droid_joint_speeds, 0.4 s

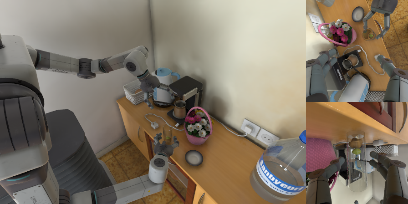R joints -1 0 12 91 -98 50 -6, 559 -195 69, 72 60 -34, -64 77 0, 60, tips 0 -39 145, 12 38 146, -12 38 146. L joints 69 10 -57 91 -136 84 -150, 593 -121 261, 30 -34 -89, -79 44 -43, 100, tips 0 59 145, 12 -58 147, -12 -58 147. Torso joints 126. Camera 220 -609 775, 42 64 -64, 79 -61 -8

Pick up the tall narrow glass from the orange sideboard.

[0.05, -0.01, -0.03, -0.05, -0.02, -0.03, 0.00, 0.52, 0.000, 0.000, 0.000, 0.000, 0.000, 0.000, 0.000, 0.000, 0.000, 0.00, 0.00, 0.00, 0.00, 0.00, 0.00, 0.00, 0.21, 0.000, 0.000, 0.000, 0.000, 0.000, 0.000, 0.000, 0.000, 0.000, 0.000]
